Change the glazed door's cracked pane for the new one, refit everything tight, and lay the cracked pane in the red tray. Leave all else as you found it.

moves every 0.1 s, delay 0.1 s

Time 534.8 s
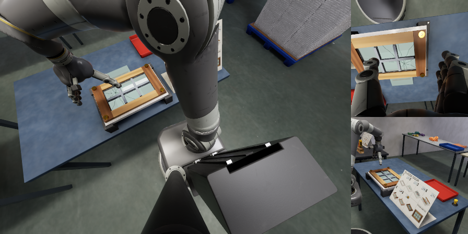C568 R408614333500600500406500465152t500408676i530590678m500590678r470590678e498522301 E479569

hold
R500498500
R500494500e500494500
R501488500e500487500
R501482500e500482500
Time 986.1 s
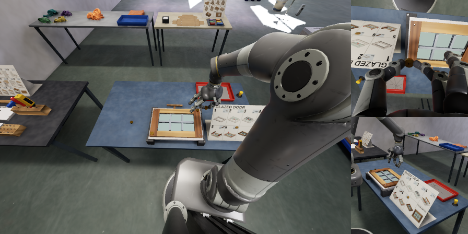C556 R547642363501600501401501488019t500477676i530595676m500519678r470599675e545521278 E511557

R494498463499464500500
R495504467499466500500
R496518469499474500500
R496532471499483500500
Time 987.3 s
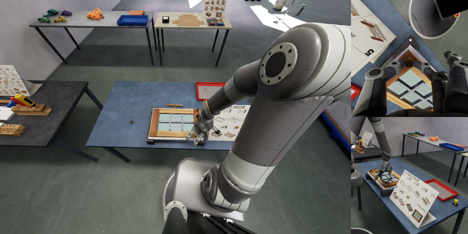C556 R543683341501600500424500436019t500477676i530595676m500519678r470599675e548527295 E511557

hold
hold
R500500501
R499502502500499501500
R499504503
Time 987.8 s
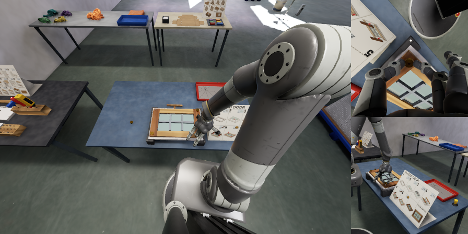C556 R543683342501600500424501435019t500477676i530595676m500519678r470599675e549527296 E511557

R499504502e497503506
R499504500
R499505499
R501506500
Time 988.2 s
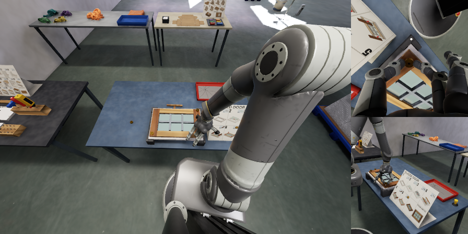C556 R542685342500600500424500435019t500477676i530595676m500519678r470599675e548528299 E511557

R501505500
R500505500
R500504500
hold
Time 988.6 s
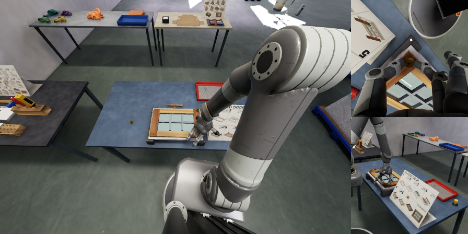C556 R542688342500600500424500435019t500478676i530595676m500520678r470599675e548529301 E511557

R500500500
hold
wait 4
R500500501500509500500t500513496i500501500m500479492r500500499
R501501501500530500500t500515494m500475489
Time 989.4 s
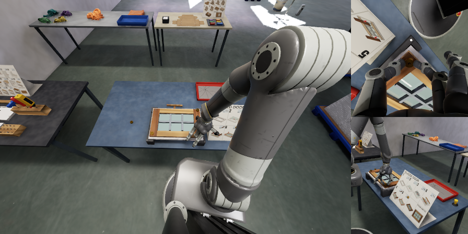C556 R542688342500600500423500436019t500478676i530595676m500520678r470599675e548529301 E511557

R501501501500547500500t500516494m500474489r500499500
R501501501500553500500t500515494i500499500r500496501
R501501501500554500500r500496502
R501501501500553500500
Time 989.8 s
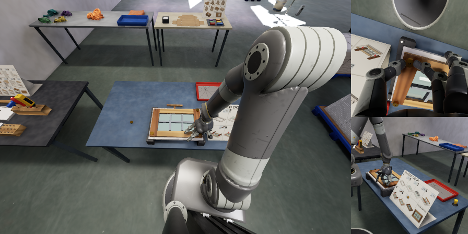C556 R543688342500600500400500502018t500479675i530595676m500520678r470596675e542529301 E511557

R501501501500553500500
R501501500500553500500
R501501500500553500500
R501501501500554500500e482502502
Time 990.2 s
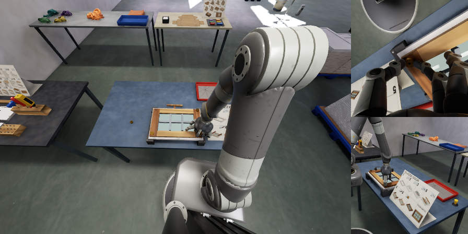C556 R543688342500600500434500575018t500479675i530595676m500520678r470595676e536529301 E511557

R501501501500554500500t500509497m500484494
R500501501500553500500t500502499m500497499
R501501501500536500500t500499500m500501500
R501501500500494500500t500498500m500503500
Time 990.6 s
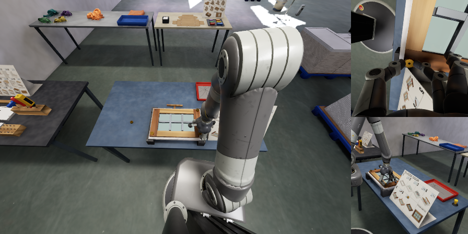C556 R543688343500600500508500600020t500477676i530595676m500520678r470595676e530530302 E511557

R500501500500459500500t500497500m500504500
R500501500500447500500t500496500i500505497m500505500r500506497
R501500500500446500500t500496500i500516492r500517491
R500500500500446500500i500517491r500517491
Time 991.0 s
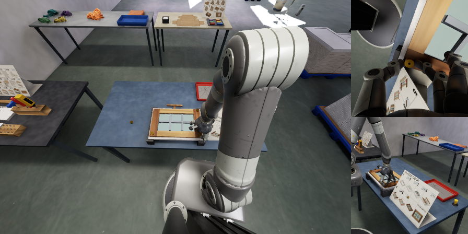C556 R543688342500600500452500587028t500473676i530597675m500525678r470597675e536529302 E511557

R500500500500447501500t500499500i500520487r500516490e513500500
R500500500500447501500i500515489r500513490
R500500500500447500500t500506500i500512490m500494500r500513490
R501500500500447500500t500510500
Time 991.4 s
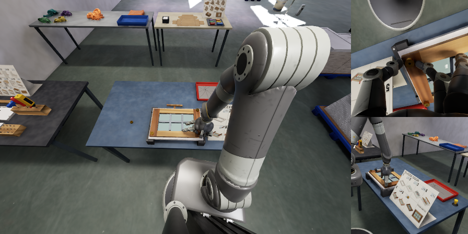C556 R543688342500600500402500522031t500472676i530620661m500526678r470618663e542529302 E511557

R501500500500447500500t500505500
R500500500500448500500t500505500m500499500
R500500500500465500500t500503499i500500501m500491497r500499501
R500500500500507500500t500509496i500496504m500482493r500495504
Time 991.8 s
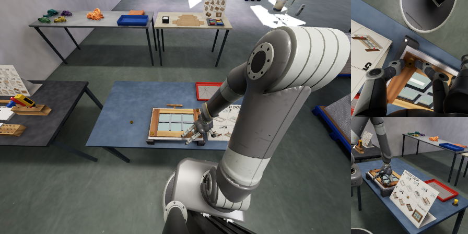C556 R543688343500600500416500446022t500478676i530624657m500523679r470624657e548529302 E511557

R500500500500541500500t500515494i500493506m500473489r500493506
R500500500500553500500t500515494i500493506m500474489r500493506
R500499500500554500500i500492506r500492506
R501499500500554500500t500515494i500492506r500492506
